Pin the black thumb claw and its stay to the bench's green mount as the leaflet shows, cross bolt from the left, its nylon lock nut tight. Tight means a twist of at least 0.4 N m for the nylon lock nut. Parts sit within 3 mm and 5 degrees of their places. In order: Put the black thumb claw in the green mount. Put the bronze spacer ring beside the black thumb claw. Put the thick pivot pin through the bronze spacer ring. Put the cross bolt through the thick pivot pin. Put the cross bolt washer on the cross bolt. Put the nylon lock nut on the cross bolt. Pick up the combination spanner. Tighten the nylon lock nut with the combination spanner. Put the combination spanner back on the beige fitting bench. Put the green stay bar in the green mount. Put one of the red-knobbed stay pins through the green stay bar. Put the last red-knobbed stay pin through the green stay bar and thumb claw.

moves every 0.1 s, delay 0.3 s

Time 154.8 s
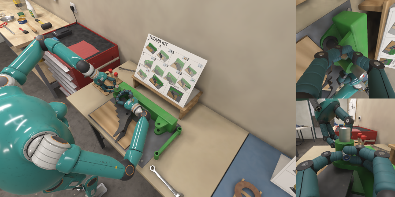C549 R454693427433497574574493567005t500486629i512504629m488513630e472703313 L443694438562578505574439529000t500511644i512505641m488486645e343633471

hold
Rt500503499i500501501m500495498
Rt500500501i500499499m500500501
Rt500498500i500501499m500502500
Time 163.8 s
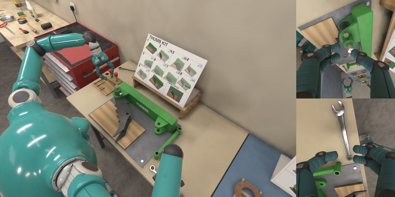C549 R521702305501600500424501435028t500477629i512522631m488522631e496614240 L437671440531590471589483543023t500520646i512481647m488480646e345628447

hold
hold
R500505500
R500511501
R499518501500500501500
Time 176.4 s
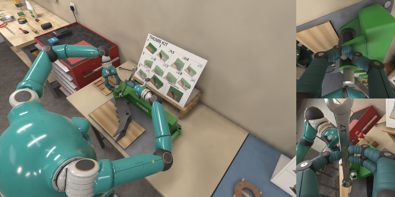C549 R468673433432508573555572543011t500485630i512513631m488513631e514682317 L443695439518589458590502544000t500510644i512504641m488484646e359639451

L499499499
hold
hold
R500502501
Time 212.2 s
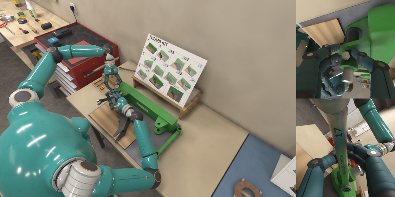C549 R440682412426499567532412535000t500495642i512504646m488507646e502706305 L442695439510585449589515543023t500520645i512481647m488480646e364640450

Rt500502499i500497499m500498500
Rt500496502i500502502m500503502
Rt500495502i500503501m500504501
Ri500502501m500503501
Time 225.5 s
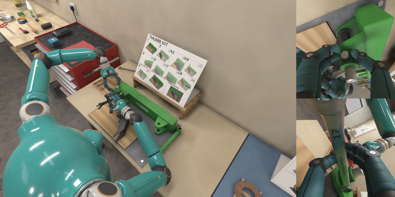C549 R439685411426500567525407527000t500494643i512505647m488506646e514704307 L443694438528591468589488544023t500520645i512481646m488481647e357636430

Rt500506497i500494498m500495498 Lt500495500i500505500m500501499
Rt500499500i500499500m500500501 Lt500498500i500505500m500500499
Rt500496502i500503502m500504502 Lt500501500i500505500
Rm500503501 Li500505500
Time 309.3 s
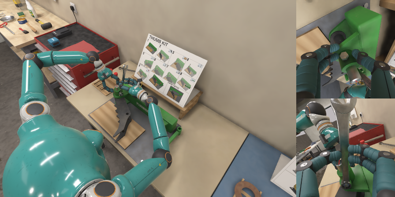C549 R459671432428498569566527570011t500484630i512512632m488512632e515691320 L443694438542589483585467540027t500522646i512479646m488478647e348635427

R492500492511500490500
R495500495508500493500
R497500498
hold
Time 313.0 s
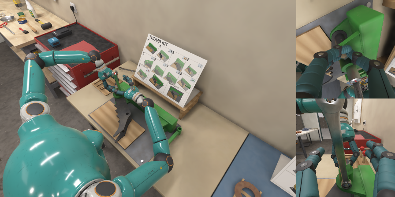C549 R455670427427497568568496573087t500445650i512549651m488550652e516693318 L443694438539590481587471541000t500510644i512504641m488485647e349635427

Rt500507499i500495499m500495499
Rt500507499i500495499m500495499
Rt500507499i500495499m500495499
Rt500507498i500495498m500496498
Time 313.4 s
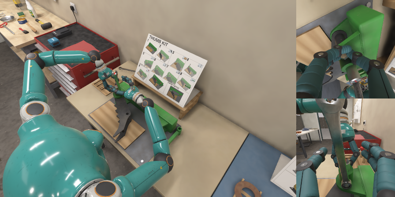C549 R455670427427497568568496573072t500452650i512541650m488542651e516693318 L443694438539590481587471541000t500510644i512504641m488485647e349635427

R498500499501500498500t500507498i500496499m500496499 Lt500478488m500525488
R496500498502500496500t500507497i500496498m500496498
R494499498503499495500t500506497i500496498m500496498
R494498497503499495500t500504498m500496498
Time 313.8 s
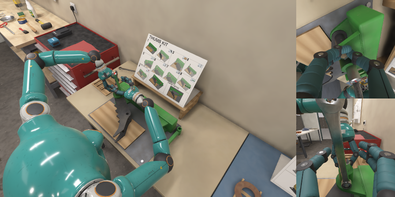C549 R454670427427497568568494573057t500462648i512535648m488536649e516693317 L443694438539590481587471541000t500510644i512504641m488485647e349635427

R496499498
hold
R500500500
hold
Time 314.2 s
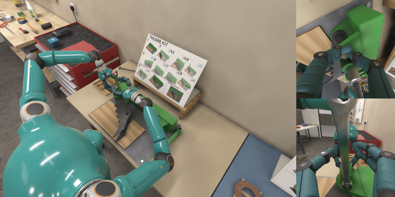C549 R452670426426500568567488573047t500468645i512531647m488532647e517692318 L443694438539590481587471541000t500510644i512504641m488485647e349635427

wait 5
Rt500504500i500495500m500495500
hold
Rt500504500i500495500m500495500
Rt500504500i500495500m500495500
Rt500504500i500495500m500495500
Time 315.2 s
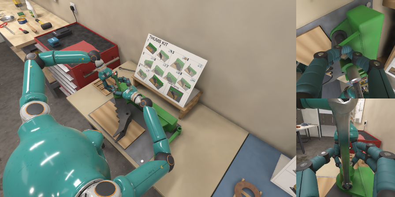C549 R452670426426499568567488573042t500469645i512529646m488529647e517692318 L443694438539590481587471541000t500510644i512504641m488485647e349635427

Rt500504500i500495500m500495500
Rt500504500i500495500m500495500
Rt500504500i500495500m500495500
Rt500504500i500495500m500495500 Lt500479489m500526488
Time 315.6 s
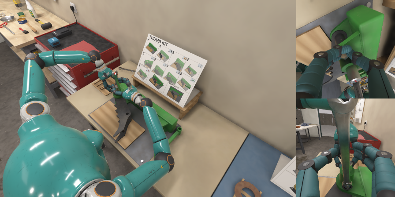C549 R452670426426499568567488573031t500474645i512523646m488523647e517692318 L443694438539590481587471541000t500510644i512504641m488485647e349635427

Rt500504500i500495500m500495500
Rt500504500i500495500m500495500
Rt500504500i500495500m500495500
Rt500504500i500495500m500495500
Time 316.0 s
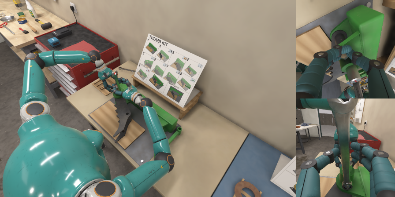C549 R452670426426499568567488573021t500479645i512517646m488517647e517692318 L443694438539590481587471541000t500510644i512504641m488485647e349635427

Rt500504500i500495500m500495500
Rt500504500i500495500m500495500
Rt500504500i500495500m500495500
Rt500504501i500495500m500495500
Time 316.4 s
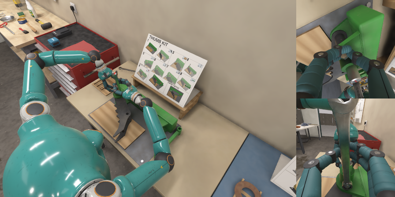C549 R452670426426499568567488573010t500484645i512511647m488512647e517692318 L443694438539590481587471541000t500510644i512504641m488485647e349635427

Rt500504501m500496500
Rt500505500
hold
Rt500507497i500495498m500494498
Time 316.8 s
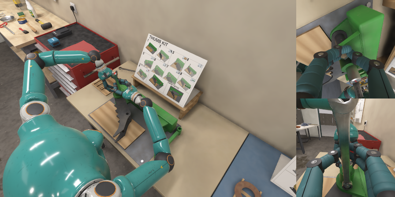C549 R452670426426499568567488573000t500489646i512505647m488506647e517692318 L443694438539590481587471541000t500510644i512504641m488485647e349635427

Rt500515492i500487494m500487494
Rt500523485i500481489m500481489
R504500504495500505500t500523485i500480489m500481489
R514501514482500517500i500482490
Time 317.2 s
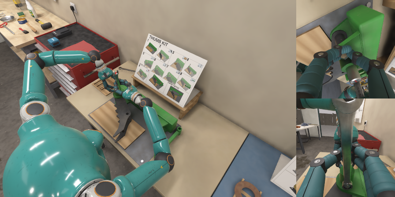C549 R452670426426499568567488573000t500494645i512503646m488503646e517692318 L443694438539590481587471541000t500510644i512504641m488485647e349635427

R521503523472500526500
R523508525470500528500t500521487
R518509519476501523500
R510505509487501512500
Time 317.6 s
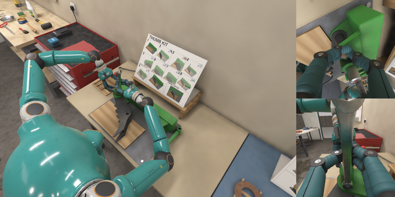C549 R456670430426499568567512573000t500497643i512500645m488500645e515690321 L443694438539590481587471541000t500511645i512504641m488485646e349635427

hold
hold
R508509509487500512500m500484491
R516519517474500524500e493493511
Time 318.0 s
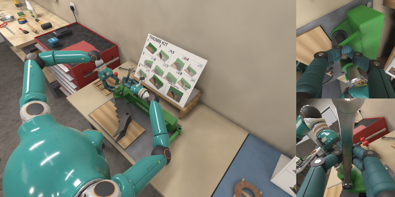C549 R462673436427499568559549564000t500497643i512500645m488500645e513688324 L443694438539590480587472541000t500511645i512505641m488486646e350635427

R516523516472500527500i500484491
R512522512475500523500
R507514506485500514500
hold
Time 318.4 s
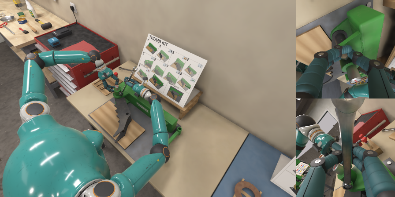C549 R466678441426499568544575549000t500497643i512500645m488500645e511687328 L443694438539590480587472541000t500511645i512505641m488486646e350635427

R501500500499501500500
hold
hold
R500498499503500498500 Lt500482491i500505497m500519492
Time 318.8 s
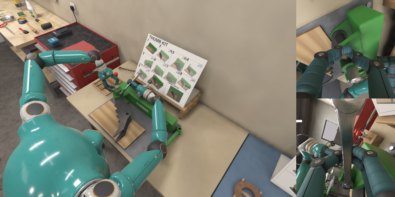C549 R468683443426499568529590533000t500497643i512500645m488500645e509687329 L443694438539590480587471541000t500511645i512505641m488486646e350635427

R499495498505500496500 Lt500494498i500502499m500507498
R498492497507500493500 Lt500501500i500499500m500499500
R497489495511500489500 L500500500500500500500t500502500i500498500m500498500
R492484491518500483500 L500500500499500501500t500502499i500496500m500497500
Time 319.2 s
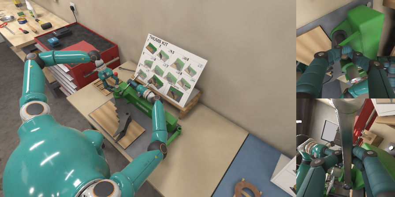C549 R468683443427499568531589535000t500497643i512500645m488500645e509687329 L443694438539590480587471541000t500512645i512505641m488486646e350635427

R487480486524500477500 Lt500503499i500495500m500496499
R481479479530499471500e512503487 L500500500498500501500t500506500i500484504m500494500
R476481474535499467500e512504485 L500500500498500502500t500507500i500482504m500497500
R473488472536499467500e509508484 L501500500497500503500t500505500i500485504m500500501
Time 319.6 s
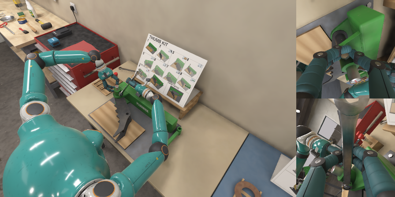C549 R466677440427499568548571552000t500498643i512500645m488500645e512688326 L443694438538590480587473541006t500515645i512502641m488483646e350635428

R472495471536499467500 L501500500497500503500t500501500i500491502
R473503471535499467500 L501501500497500503500t500499500
R474508472535500467500 L500500500497500503500i500497501
R476516474536500467500m500483490 L500499501497500503500
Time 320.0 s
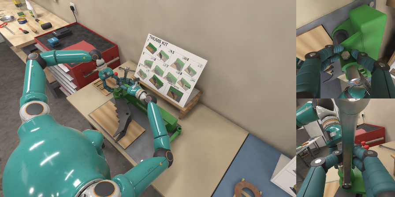C549 R455670429426499568568507573000t500498643i512500645m488500645e517691319 L443694438535591476588477542023t500522645i512485645m488480647e352635428

R477522476535499467500e495521484
R482523481531499471500i500483490e495518486 L501500500499500501500
R487521487526499477500 L500500500499500501500
R493513493515499487500
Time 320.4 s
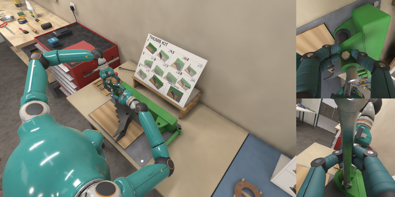C549 R444675417427500568553438557000t500498643i512500645m488500645e516699311 L443694438531591472589483543023t500521645i512481646m488481647e355636429

hold
R499499500500500499500
R500500500
hold
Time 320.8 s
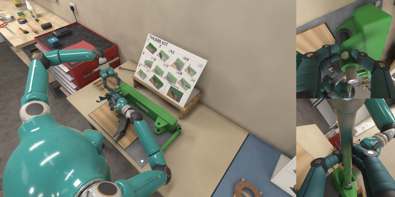C549 R439682412426499567531411533000t500498643i512500645m488500645e514704308 L443694438530591471589484543023t500521645i512481646m488481647e355636429

hold
hold
L500500499502500498500t500496500i500504500m500506499
Rt500518490i500485492m500485492 L500499499504500496500m500506499
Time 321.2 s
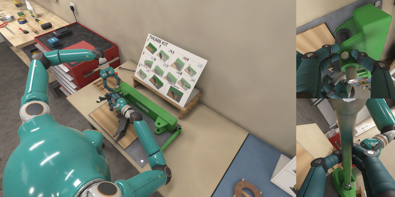C549 R439682412426500568531411534000t500498643i512500645m488500645e514704308 L443694438530591471589484543023t500521645i512481646m488481647e355636429

Rt500512493i500490495m500490495 L499499499504500496500t500496500i500504500m500505500
Rt500506497i500495498m500495498 L500499499503500497500t500496500i500504500m500499500
Rt500500499i500499500m500500499 Lt500496500i500504500m500499500
Rt500497501i500502501m500502501 Lt500496500i500504500
